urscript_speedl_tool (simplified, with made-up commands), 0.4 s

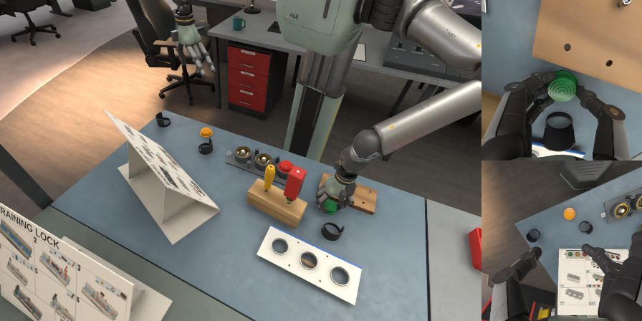R -178 442 898, 0 100 0, 72 0 -69, 65, tips 0 -42 145, 23 102 129, 0 40 147, -23 102 129. L 331 737 484, -1 100 0, 98 1 -19, 42, tips 0 31 145, 23 -19 147, 0 -29 147, -23 -18 147. Base. Camera 759, 2 73 68, 100 -2 0

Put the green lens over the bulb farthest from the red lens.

right: speedl(in_tool([0.000, 0.000, 0.000, 0.00, 0.00, 0.00]), a=5)
right: rq_move(124)
right: set_thumb([0.000, 0.000, 0.000])
right: set_index([0.000, 0.000, 0.000])
right: set_middle([0.000, 0.000, 0.000])
right: set_ring([0.000, 0.000, 0.000])
left: speedl(in_tool([0.000, -0.001, -0.035, 0.00, 0.00, 0.00]), a=5)
left: rq_move(200)
left: set_thumb([0.000, 0.000, 0.000])
left: set_index([0.000, 0.002, -0.002])
left: set_middle([0.000, 0.003, 0.000])
left: set_ring([0.000, 0.003, -0.001])
set_base([0.000, 0.000, 0.000])
